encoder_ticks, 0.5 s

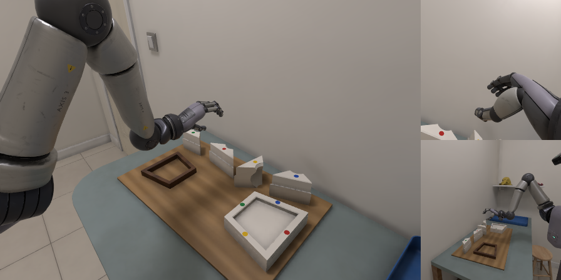R joints 153 16 0 136 16 76 -4, 524 -241 226, 78 -16 -61, 51 -42 76, 46, tips 13 11 104, 18 69 106, 3 70 105, -10 70 102. Torso joints 722. Base. Camera -15 -583 531, 73 46 -50, 51 -86 -5
3791,2225,2047,3595,2225,2914,2005,46,13,11,104,18,69,106,3,70,105,-10,70,102,722,0,0,2048

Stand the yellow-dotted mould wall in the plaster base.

3766,2163,1804,3458,1739,2635,1903,48,13,9,105,18,69,106,3,71,105,-10,70,102,722,0,0,2048
